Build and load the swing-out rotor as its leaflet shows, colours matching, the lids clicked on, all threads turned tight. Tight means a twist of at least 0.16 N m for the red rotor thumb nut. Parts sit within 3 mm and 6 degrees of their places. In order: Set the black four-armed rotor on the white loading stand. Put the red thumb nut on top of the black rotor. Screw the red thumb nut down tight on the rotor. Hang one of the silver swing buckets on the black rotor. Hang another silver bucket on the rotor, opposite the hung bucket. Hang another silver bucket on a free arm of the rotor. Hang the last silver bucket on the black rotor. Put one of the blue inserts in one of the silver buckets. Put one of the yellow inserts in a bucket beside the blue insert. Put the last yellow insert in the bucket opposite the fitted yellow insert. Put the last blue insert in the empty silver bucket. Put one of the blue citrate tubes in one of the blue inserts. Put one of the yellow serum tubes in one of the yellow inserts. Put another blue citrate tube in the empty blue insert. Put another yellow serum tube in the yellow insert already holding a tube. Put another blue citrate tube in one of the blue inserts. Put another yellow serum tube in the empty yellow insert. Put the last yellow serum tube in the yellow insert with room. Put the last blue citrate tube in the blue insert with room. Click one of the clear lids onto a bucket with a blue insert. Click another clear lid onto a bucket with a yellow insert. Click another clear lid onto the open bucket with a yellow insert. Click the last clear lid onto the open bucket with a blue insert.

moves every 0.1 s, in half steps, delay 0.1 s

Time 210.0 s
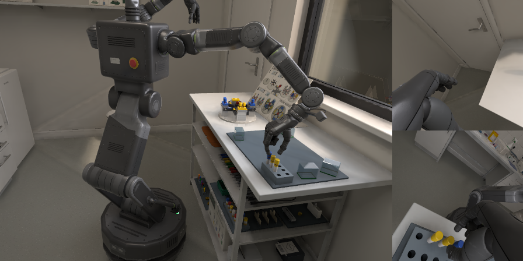C524 R575611450500600500400500491012t515528624i516566626m506544574r490540566l479539560e556518500 L497508664500600500460500408096t515512623i521394624m504394625r487393622l472396602e421504649

R497518504t500504500i500495500
R497514504t500504500i500495500
R496508502t500503500i500495500
R498502501t500504500i501495500
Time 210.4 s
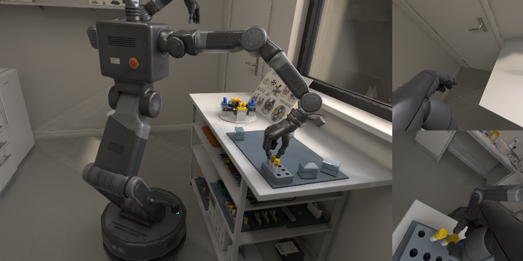C524 R575614450500600500400500491006t515531624i516561626m506544575r490540566l479539560e556521500 L497508664500600500460500408096t515512623i521394624m504394625r487393622l472396602e421504649

Rt500501499i500498499
Rt500505499i501494498m500500499r500500499l500500499
Rt500509497i501490496m500500497r500500497l500500497
Rt501511497i502490497l501500497
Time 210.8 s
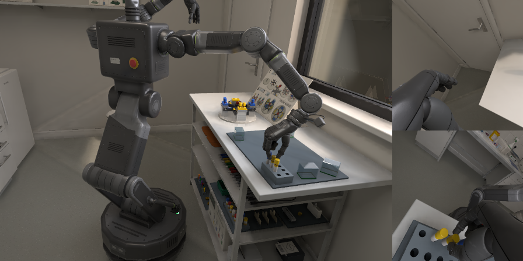C524 R575614450500600501400500491005t515532624i516559625m506544573r490540564l479539558e556521500 L497508664500600500460500408096t515512623i521394624m504394625r487393622l472396602e421504649

R497492504t501512497i502490497m500500497r500500497
R497480504t501511497m500500497r500500497l501501497
R496458502i501489496m500500497
R496434502m500500497r500500497l500500498
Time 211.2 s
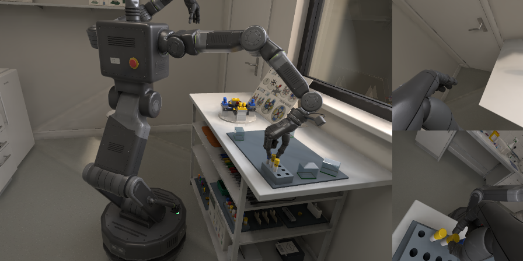C524 R575611450500600501400500491004t515533624i516559625m507544569r491540560l479540555e556518500 L497508664500600500460500408096t515512623i521394624m504394625r487393622l472396602e421504649

R497412504m500500497r500500497l500500498
R497400508500502500500
R497400521500506500500m500500497r499501498l500501498
R495406543500510500500
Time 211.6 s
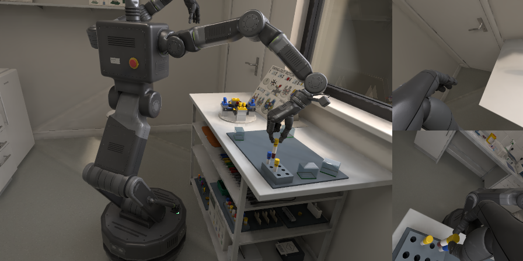C524 R575593452500600500400500493004t515533624i516559625m507544566r490540558l479540552e552503500 L497508664500600500460500408096t515512623i521394624m504394625r487393622l472396602e421504649

R494422572500516500500m500500497l500501499
R493444605500522500500m500501498r500502499l500501499
R494468629500528500500
R491486641500530500500
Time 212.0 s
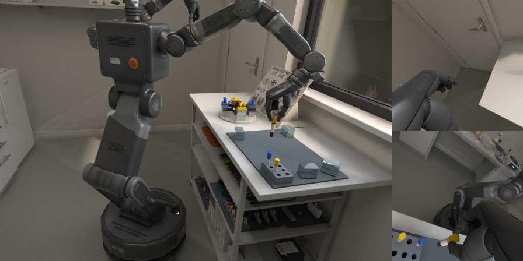C524 R574581470501600500400501506004t515533624i516559625m507545563r490542556l478541551e548488507 L497508664500600500460500408096t515512623i521394624m504394625r487393622l472396602e421504649

R491496649501532502500
R491498650503534501500e497470542
R492498648503534501500
R492500648502534499500
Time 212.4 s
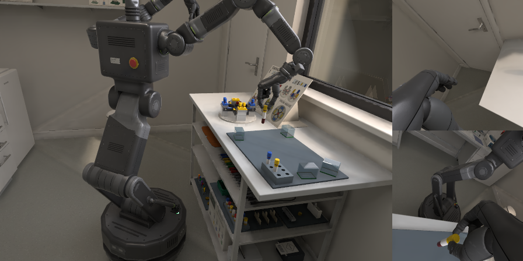C524 R573580500500600499404500528004t515533624i516559625m507545563r490542556l478541551e546480516 L497508664500600500460500408096t515512623i521394624m504394625r487393622l472396602e421504649

R491500649502534499500
R491498649502534499500
R491498649502534499500e498486539
R492498648502534499500e499490543
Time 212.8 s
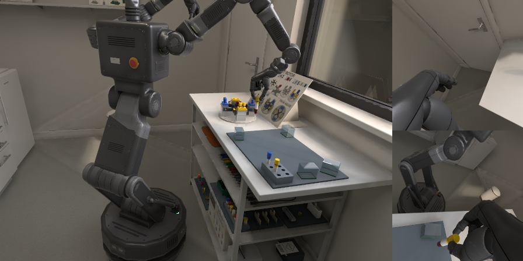C524 R571580529500600499413501549004t515533624i516559625m507545563r490542556l478541551e544475524 L497508664500600500460500408096t515512623i521394624m504394625r487393622l472396602e421504649

R494500647502534499500e500492540
R493498649504534498500e501496529
R492500648504534498500e505506502
R491498646504534498500e509512495
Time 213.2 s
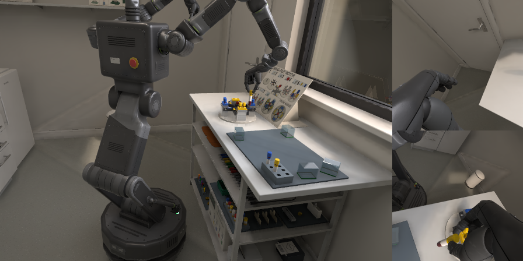C524 R570581558500600499426501567004t515533624i516559625m507545563r490542556l478541551e544474530 L497508665500600500460500408096t515512623i521394624m504394625r487393622l472396602e421504649

R492498648502534499500e516518501
R493502649502534499500
R495510649504534498500e524526539
R495518649504534498500e525532550
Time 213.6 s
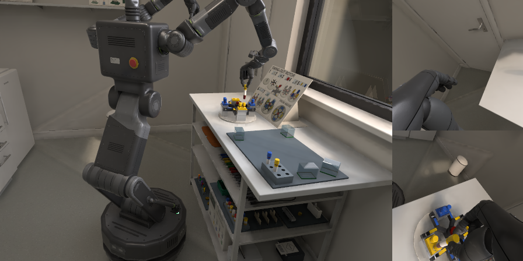C524 R568582588500600498442501581004t515533624i516559625m507545563r490542556l478541551e547477536 L497508664500600500460500408096t515512623i521394624m504394625r487393622l472396602e421504649

R495524644504534498500t502511497i501490497r500501500e524534564
R495530635504534498500e520536575
R497532616504530498500e518540562
R498530593504524498500e518542549
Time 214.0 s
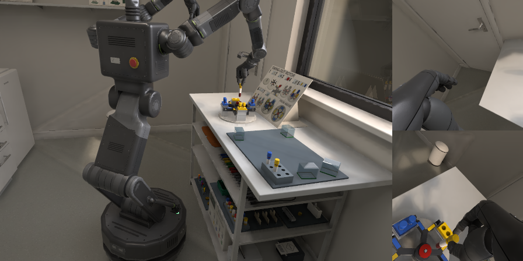C524 R567588615500600499460501592004t516533624i516559625m507545563r490543556l478541551e551483550 L498508665500600500460500408096t515512623i521394624m504394625r487393622l472396602e421504649

R500522561504516498500
R502512530
R501506511
R501500502502502499500
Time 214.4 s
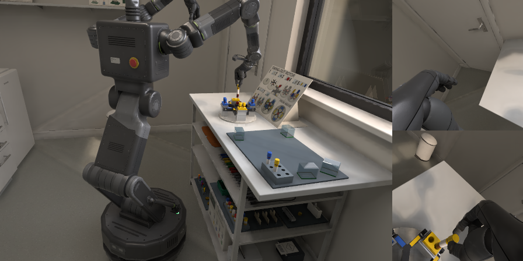C524 R567592623500600500467500594004t516533624i516559625m507545563r490543556l478541551e552488555 L498508665500600500460500408096t515512623i521394624m504394625r487393622l472396602e421504649

hold
hold
hold
hold
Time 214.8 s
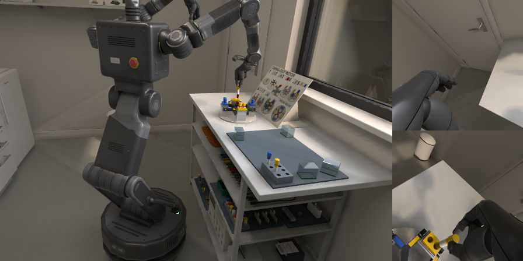C524 R567592624500600500467500595004t516533624i516559625m507545563r490543556l478541551e552488555 L498508665500600500460500408096t515512623i521394624m504394625r487393622l472396602e421504649

hold
R498498496
hold
hold
R496496497
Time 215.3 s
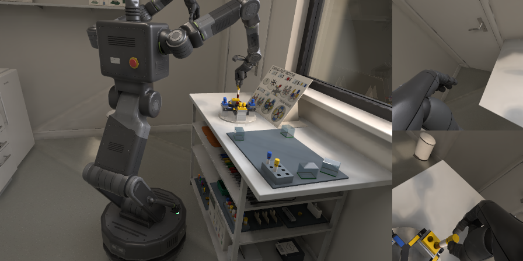C524 R567592623500600500467500595004t516533624i516559625m507545563r490543556l478541551e552488555 L498508665500600500460500408096t515512623i521394624m504394625r487393622l472396602e421504649

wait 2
R499502498504500500500
R498506496507500501500
R498518496507500501500
R498526496
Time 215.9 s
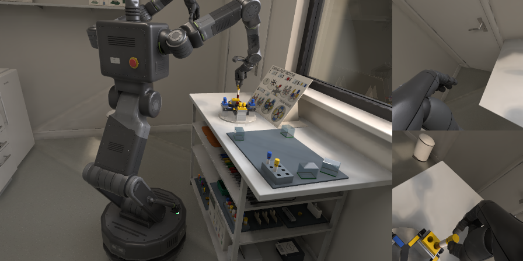C524 R567593623500600503467497594004t516533624i516559625m507545563r490543556l478541551e554490552 L497508665500600500460500408096t515512623i521394624m504394625r487393622l472396602e421504649

R497536499
R497542499
R497540499
R497532499
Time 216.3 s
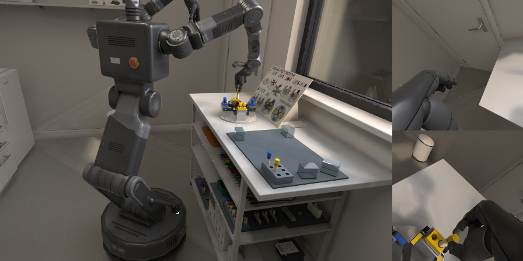C524 R567601623500600504467496594004t516533624i516559625m507545563r490543556l478541551e557497553 L498508665500600500460500408096t515512623i521394624m504394625r487393622l472396602e421504649

R497522499
R497512499
R497504499
hold
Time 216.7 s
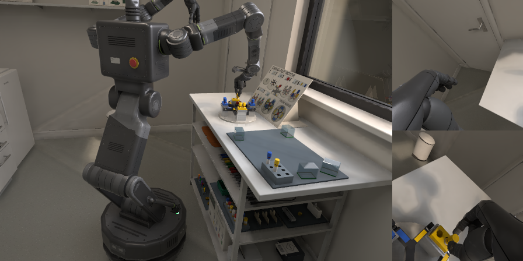C524 R568606623500600504467496594004t516533624i516559625m507545563r490543556l478541551e559500553 L498508665500600500460500408096t515512623i521394624m504394625r487393622l472396602e421504649

hold
hold
R496498497t500505498i501495498
R496500497t501500500i500499500
Rt500499500i500501500
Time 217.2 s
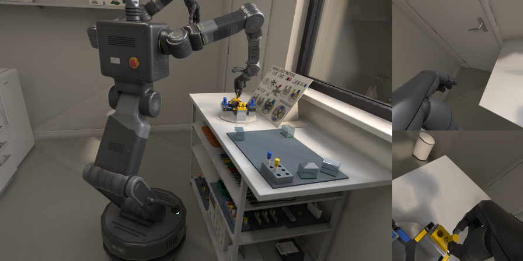C524 R568606623500600504467496594006t516532624i516560625m507545563r490543556l478541551e559500553 L498508665500600500460500408096t515512623i521394624m504394625r487393622l472396602e421504649

Rt500499500i500502500
R497486499t500498500i500502500
R496472497t500498500i500503500
R498456487500502500500t500496500i500505500m500498503r500499502l500500502
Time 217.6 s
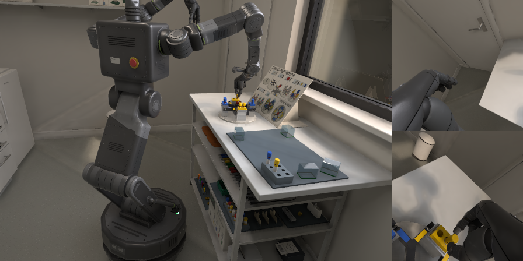C524 R568604623500600504467496594009t516530624i516562626m507545563r490543556l478541551e558499552 L498508665500600500460500408096t515512623i521394624m504394625r487393622l472396602e421504649

R499450471500506500500i499505500m500499503r500498506l500499503
R501462441500514500500t499498500m500499507r500499505l501498506
R502480411497520499500
R503494382498526501500r500500502l500500503
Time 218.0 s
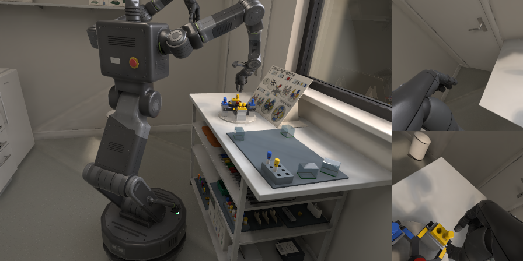C524 R568597612500600504475496597014t515527624i515568626m507543570r490542562l479539557e556492541 L497508665500600500460500408096t515512623i521394624m504394625r487393622l472396602e421504649

R502498364498530501500m499500502r500500502l500500502
R501500353498532501500m499500502l500500502
R501498353497532499500m500500502r500500502
R501498353497532499500m500500502
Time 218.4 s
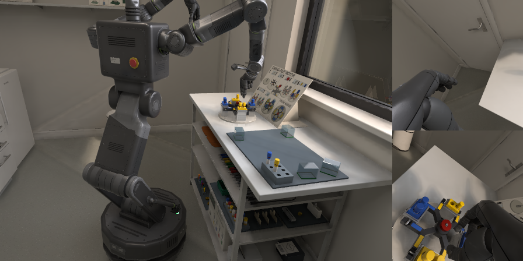C524 R569597581501600503499497600014t515527624i515568626m506543572r490541564l479539559e552489516 L498508664500600500460500408096t515512623i521394624m504394625r487393622l472396602e421504649

R501498352497532499500m500500502
R502498351498534501500r500499501
R506498349496534502500
R507498346496534500500
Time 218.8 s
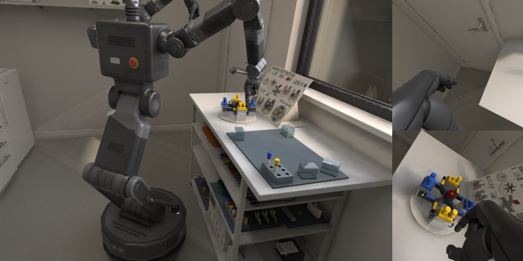C524 R570598555501600503520497598014t515527624i515568626m506543574r490541565l479539559e540487495 L497508664500600500460500408096t515512623i521394624m504394625r487393622l472396602e421504649

R506496349496532500500
R504496350497534499500
R505496351498534501500
R507498351498534501500
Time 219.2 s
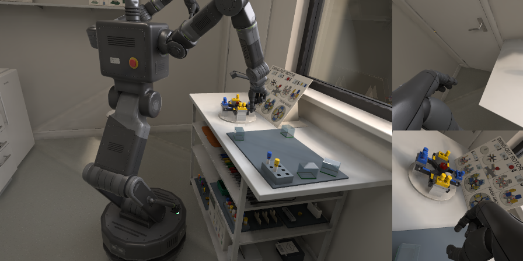C524 R571598525501600502542498591014t515527624i515568626m506543574r490540566l479539559e526484483 L497508664500600500460500408096t515512623i521394624m504394625r487393622l472396602e421504649

R505498351496532502500
R506500353496532502500
R506504353498532501500
R505512356498534501500
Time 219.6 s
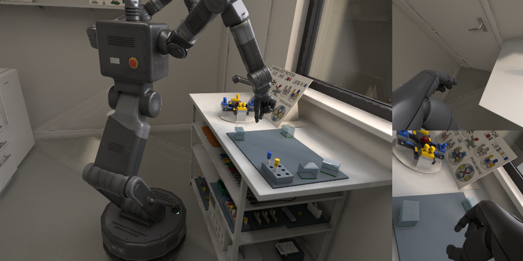C524 R572598495500600501561499579014t515527624i515568626m506543574r490540566l479539559e519485478 L497508664500600500460500408096t515512623i521394624m504394625r487393622l472396602e421504649

R503520357498534501500
R504526363498532501500
R504528372498528501500
R505526399498522501500
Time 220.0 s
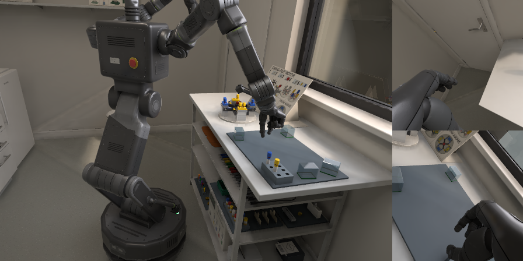C524 R573603467500600501577499564014t515527624i515568626m506543574r490540566l479539559e518493472 L497508664500600500460500408096t515512623i521394624m504394625r487393622l472396602e421504649

R503522427497516499500
R501516459497510499500
R498508483
R499502498498502501500
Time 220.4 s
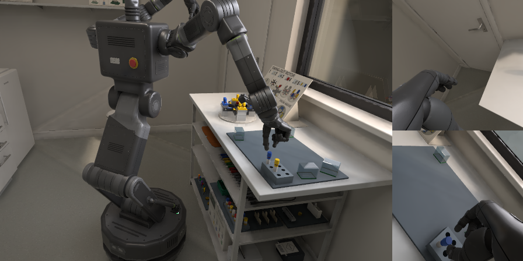C524 R574607456500600501582500558014t515527624i515568626m506543574r490540566l479539559e518499469 L497508664500600500460500408096t515512623i521394624m504394625r487393622l472396602e421504649

hold
hold
hold
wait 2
R498498505
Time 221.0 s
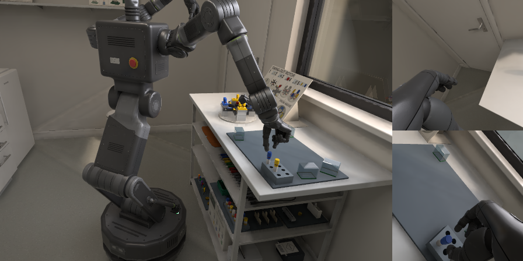C524 R574608456500600500582500557014t515527624i515568626m506543574r490540566l479539559e519499469 L497508664500600500460500408096t515512623i521394624m504394625r487393622l472396602e421504649

hold
R498496505
hold
hold
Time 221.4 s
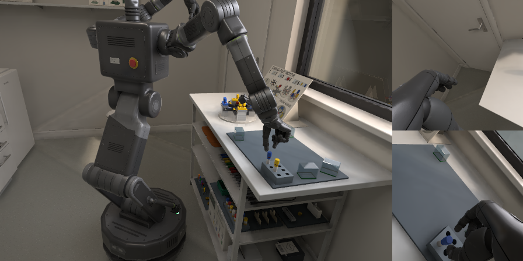C524 R574607457500600500582500557014t515527624i515568626m506543574r490540566l479539559e519498470 L497508664500600500460500408096t515512623i521394624m504394625r487393622l472396602e421504649

R499498503
hold
R499500503
R499504503
R499512503
R499518503t500503500i500496500
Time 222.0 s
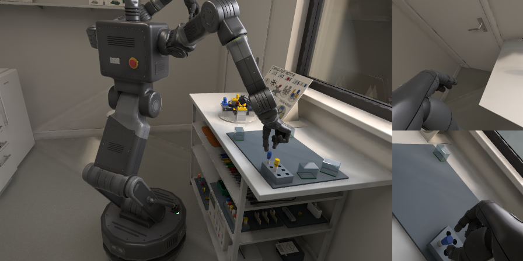C524 R574609456500600500582500557014t515527624i515568626m506543574r490540566l479539559e519500469 L497508664500600500460500408096t515512623i521394624m504394625r487393622l472396602e421504649

R499520503t500505500i500494500
R499520503i501494500
R499514503t500504500i501494500
R500508504t500504500i501494500
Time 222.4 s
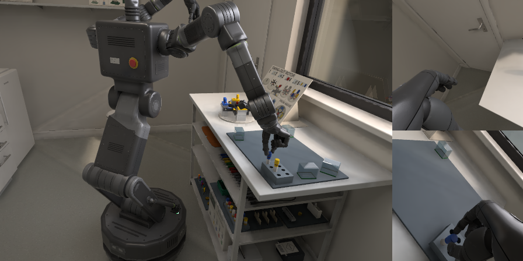C524 R574613456500600500582500557006t515531624i516561626m506543574r490540566l479539559e519503468 L497508664500600500460500408096t515512623i521394624m504394625r487393622l472396602e421504649

R499502503t500502500i500497500
Rt500504499i500495498
Rt501508497i501491496m500500498r500500498l500500498
Rt501512496i502488496m500500497r500500497
